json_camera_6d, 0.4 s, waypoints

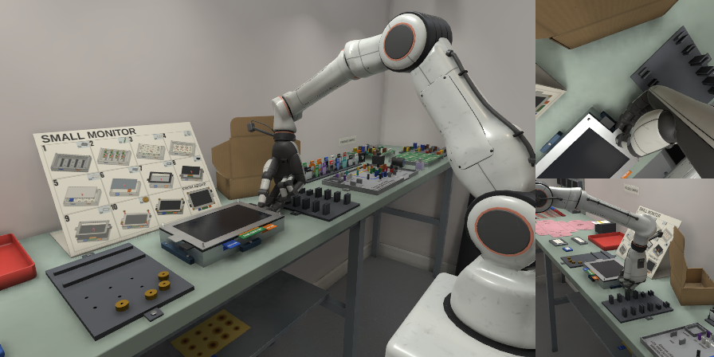R -10 73 896, -40 74 -54, 40 67 62, 4, tips 20 55 177, 33 79 178, 12 81 179, -15 61 80, -31 60 73. Base. Camera 339, -2 -97 -25
{"arm": {"position": [-0.010, 0.073, 0.896], "rotation": [-0.824, -0.028, 0.565, 0.403, 0.672, 0.621], "gripper": 0.004, "thumb": [0.020, 0.055, 0.177], "index": [0.033, 0.079, 0.178], "middle": [0.012, 0.081, 0.179], "ring": [-0.015, 0.061, 0.080], "little": [-0.031, 0.060, 0.073]}, "base": [0.000, 0.000, 0.000]}

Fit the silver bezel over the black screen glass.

{"arm": {"position": [-0.010, 0.074, 0.894], "rotation": [-0.825, -0.024, 0.564, 0.402, 0.676, 0.617], "gripper": 0.016, "thumb": [0.021, 0.046, 0.177], "index": [0.033, 0.084, 0.178], "middle": [0.010, 0.085, 0.178], "ring": [-0.015, 0.058, 0.091], "little": [-0.030, 0.056, 0.082]}, "base": [0.000, 0.000, 0.000]}
